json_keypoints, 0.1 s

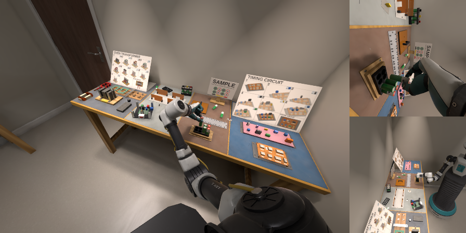R 450 -441 108, -47 -62 -63, 80 -61 0, 5, tips 16 32 124, 15 61 125, 7 45 64, -10 43 56, -22 41 51. Base. Head -30 38. Camera 107 -47 566, 63 -39 -67, -50 -87 4
{"arm": {"points": [506.1, -367.1, 184.2, 439.8, -433.3, 108.2, 459.9, -448.7, 108.2], "thumb": [16.0, 32.5, 124.2], "index": [15.4, 61.1, 125.4], "middle": [6.5, 44.5, 63.6], "ring": [-9.8, 43.1, 56.2], "little": [-21.9, 41.3, 51.3]}, "base": [0.0, 0.0, 0.000], "head": [-0.523, 0.664]}

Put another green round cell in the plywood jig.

{"arm": {"points": [503.9, -367.9, 170.6, 439.8, -435.6, 94.4, 455.7, -447.7, 94.4], "thumb": [15.9, 40.5, 122.1], "index": [16.5, 53.4, 123.3], "middle": [6.5, 44.6, 63.9], "ring": [-9.9, 43.2, 55.8], "little": [-21.4, 40.9, 51.6]}, "head": [-0.522, 0.664]}
